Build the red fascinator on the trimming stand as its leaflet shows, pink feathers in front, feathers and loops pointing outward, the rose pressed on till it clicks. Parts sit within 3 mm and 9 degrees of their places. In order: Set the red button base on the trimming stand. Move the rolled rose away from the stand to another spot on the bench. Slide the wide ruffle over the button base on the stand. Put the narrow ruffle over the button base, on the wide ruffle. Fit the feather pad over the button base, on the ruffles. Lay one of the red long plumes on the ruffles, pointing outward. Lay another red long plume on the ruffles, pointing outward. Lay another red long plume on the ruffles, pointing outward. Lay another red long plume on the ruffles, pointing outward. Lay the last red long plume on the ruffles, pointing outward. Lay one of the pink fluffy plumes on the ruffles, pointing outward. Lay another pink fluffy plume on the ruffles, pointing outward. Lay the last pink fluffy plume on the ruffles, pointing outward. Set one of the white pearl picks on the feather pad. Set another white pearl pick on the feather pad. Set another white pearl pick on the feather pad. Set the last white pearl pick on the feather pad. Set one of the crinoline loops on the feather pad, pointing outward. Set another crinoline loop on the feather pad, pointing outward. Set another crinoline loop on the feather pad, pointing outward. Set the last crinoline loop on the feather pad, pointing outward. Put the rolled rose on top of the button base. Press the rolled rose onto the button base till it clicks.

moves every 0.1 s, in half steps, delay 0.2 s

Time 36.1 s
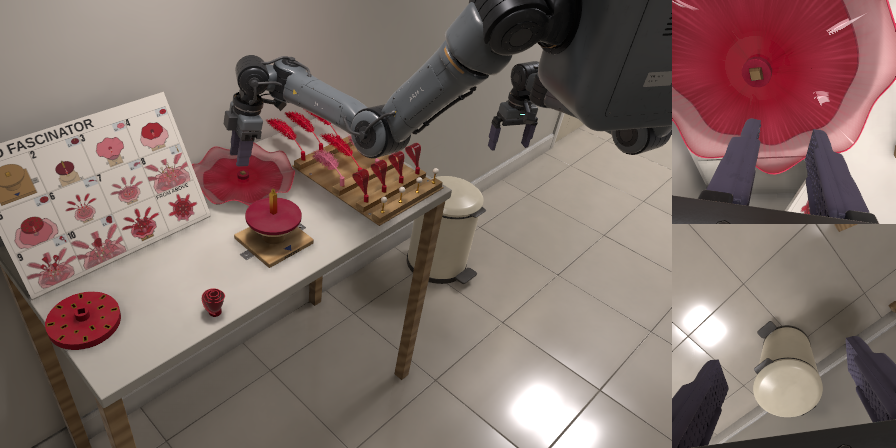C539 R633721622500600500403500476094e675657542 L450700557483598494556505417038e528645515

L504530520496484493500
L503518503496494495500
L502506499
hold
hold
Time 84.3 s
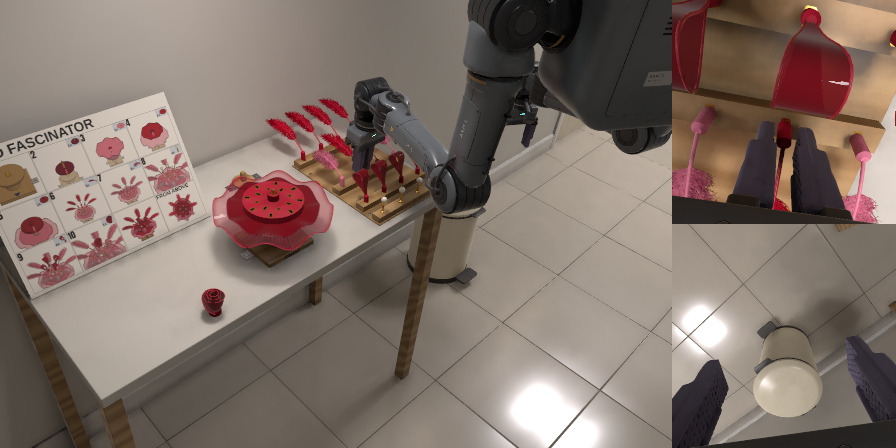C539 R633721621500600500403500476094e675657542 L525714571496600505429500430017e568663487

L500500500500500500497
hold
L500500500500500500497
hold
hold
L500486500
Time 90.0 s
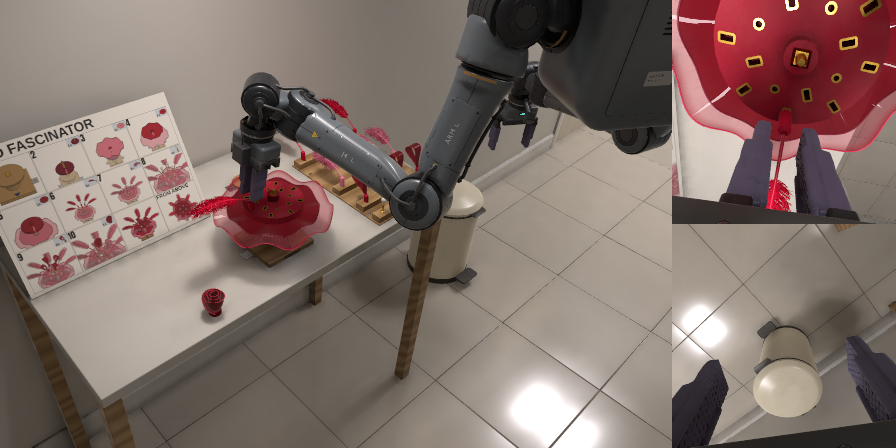C539 R633721621500600500403500476094e675657542 L465682499489599490570501429022e546657466

L524510585503544497500
L530514602504554499500
L532518609504558501500
L531520612503558501500
L531520612503558503500
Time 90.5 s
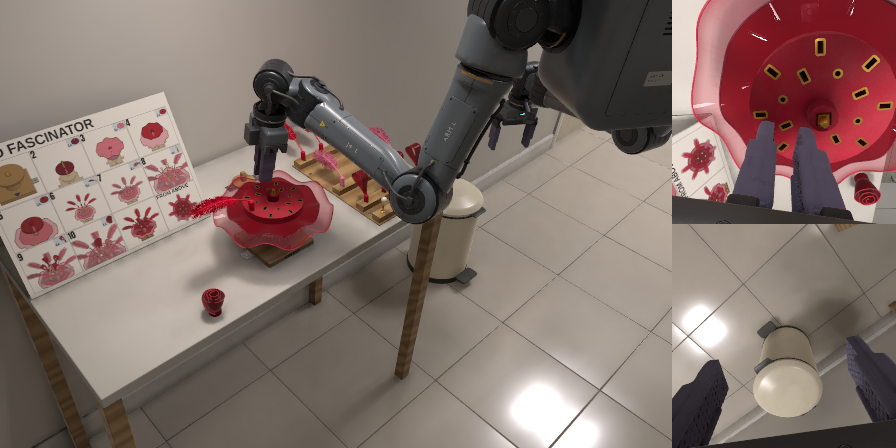C539 R633721621500600500403500476094e675657542 L471684520488599497537502407017e548660477

L532520614503560503500
L533520613503560503500
L533520611502558506500
L531522612503558508500
L530526610503558508500
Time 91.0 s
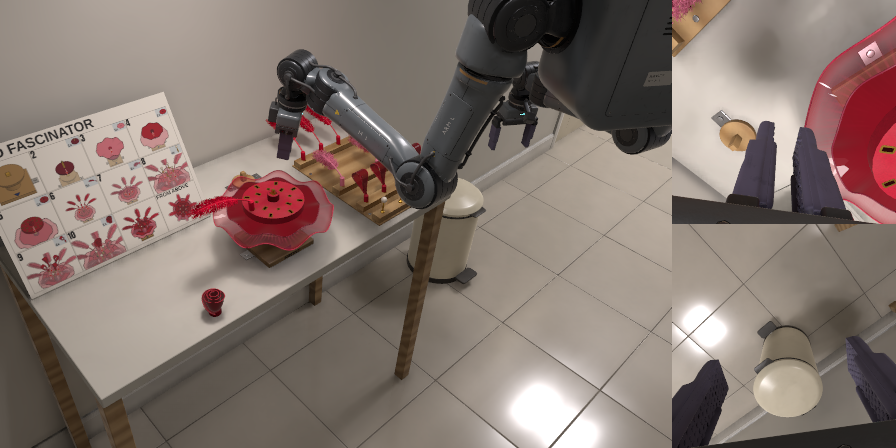C539 R633721621500600500403500476094e675657542 L480690552486599507481504402017e552661491

L531530606503556509500
L527538594503548509500
L521544577501540508500
L514540548499526504500
L505534522501512502500
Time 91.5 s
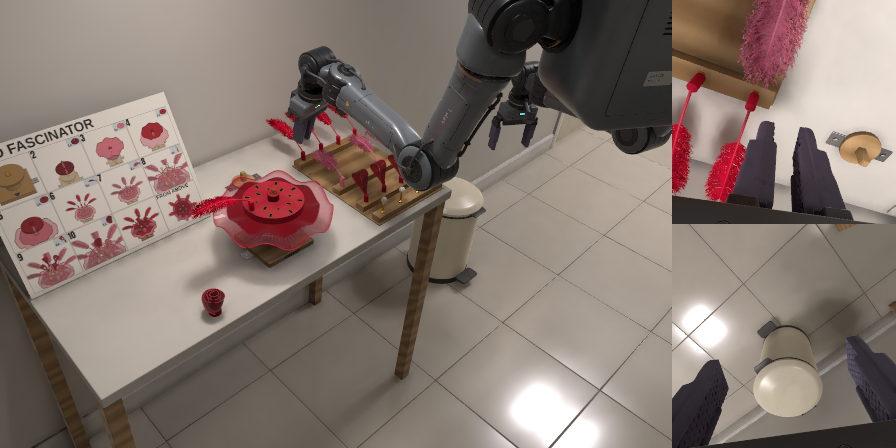C539 R633721622500600500403500476094e675657542 L487697578484597515438502421017e553660502

L501522504
L499508498
hold
hold
L499512503
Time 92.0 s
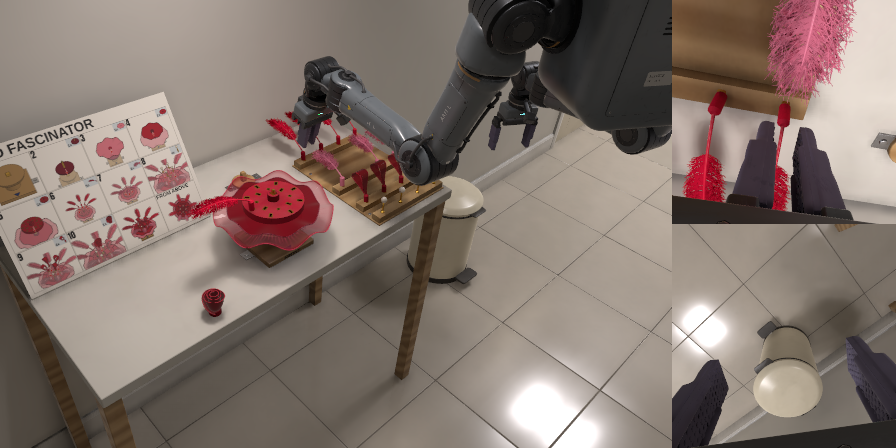C539 R633721621500600500403500476094e675657542 L489704585484597517429500430017e554659505

L497526503
L494534506
L492538507500500500497
L494536506
L496528506
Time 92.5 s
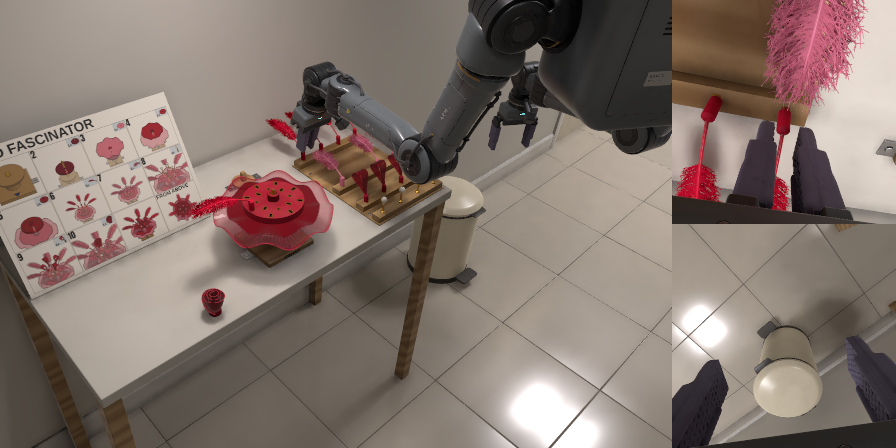C539 R633721621500600500403500476094e675657542 L488709586484597517429500430017e553659506

L497516503
hold
L500500500501500502497
hold
L500500500500500500497
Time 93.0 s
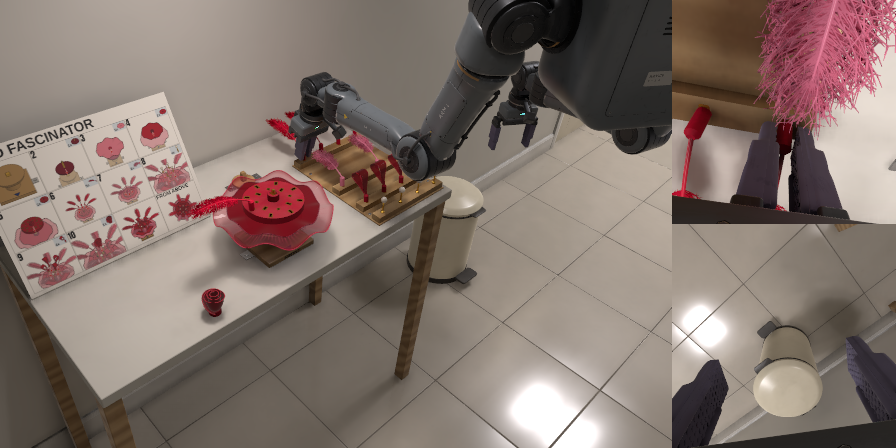C539 R633721621500600500403500476094e675657542 L487715587483597517429500430012e553658507

hold
hold
L500486500
L499470498
L497458492500498500500
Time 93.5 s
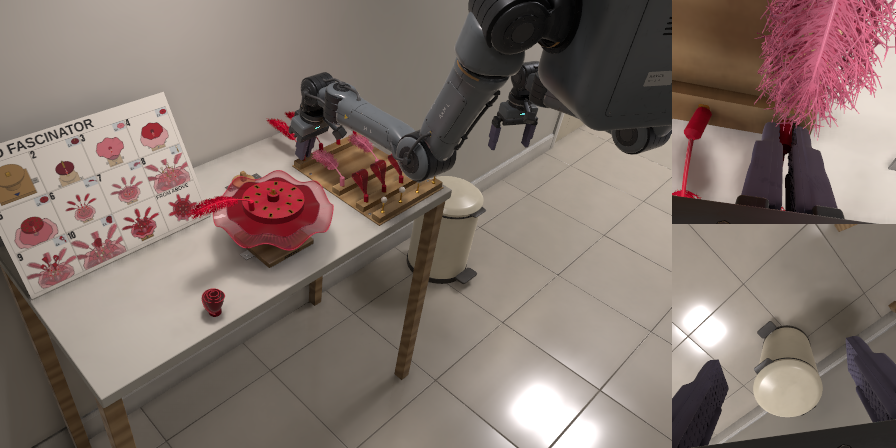C539 R633721621500600500403500476094e675657542 L487715587483597517429500430010e553658507

L494452481500494500500
L483450455500486500500
L474450429498480501500
L470454409499474503497
L467456401499472503500
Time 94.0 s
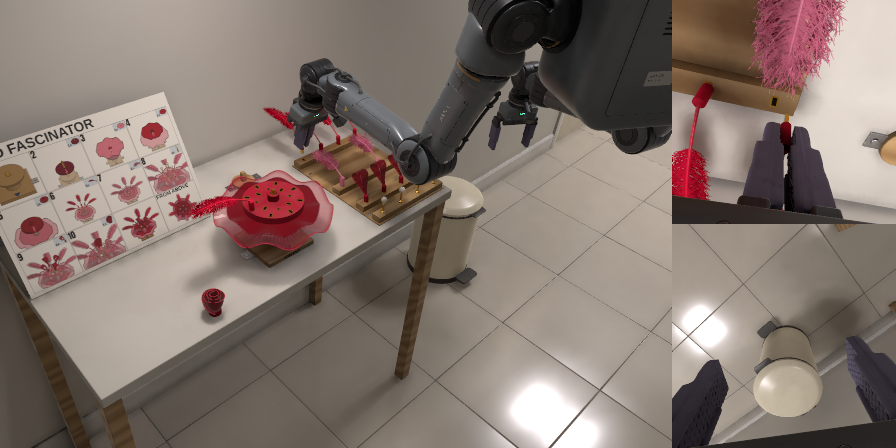C539 R633721622500600500403500476094e675657542 L485704582482597517433500426009e553659504

L467460399501470502500
L465462400501470502500
L464464398499470503500
L464462398499470504500
L463464396502470506500
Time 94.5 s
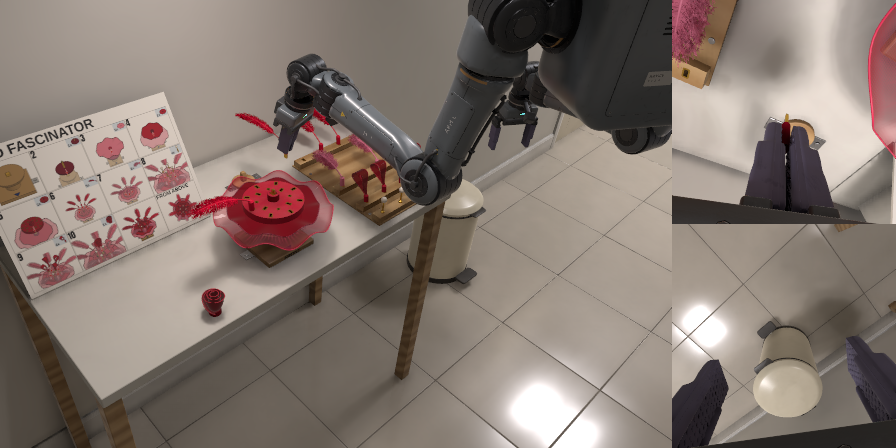C539 R633721621500600500403500476094e675657542 L476692555476597511454499411007e554661490

L463466396502470506500
L463470396501468504508
L464474398502470506500
L467486408502472506500
L472500421502476506500
